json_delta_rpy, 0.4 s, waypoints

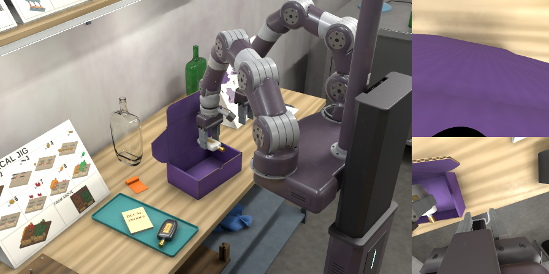R 419 -152 960, 0 0 -100, -1 -100 0, 41. L 465 5 909, 0 1 -100, 0 -100 -1, 54. Base. Camera -549 1127 1882, 57 -62 -53, -74 -67 -1

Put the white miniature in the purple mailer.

{"right": {"position": {"x": 0.0, "y": 0.1, "z": 0.0}}, "left": {"position": {"x": -1.2, "y": 1.5, "z": -49.7}, "grip": 0.47}, "base": {"forward": 0.0, "left": 0.2, "turn_left": 0.0}}
